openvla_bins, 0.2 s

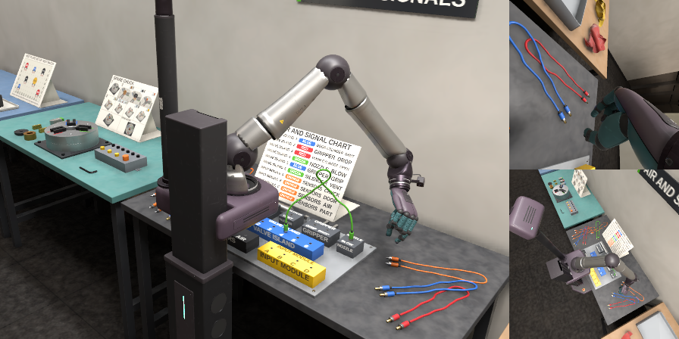R 413 196 1479, -43 88 20, 40 38 -83, 13, tips 15 27 124, 15 67 126, 6 43 74, -10 40 66, -21 39 59. Base. Camera 1726, 2 -92 -40

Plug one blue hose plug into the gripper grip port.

123 147 122 121 137 153 32 128 128 128 128 128 128 128 128 128 128 128 128 128 128 128 128 128 128
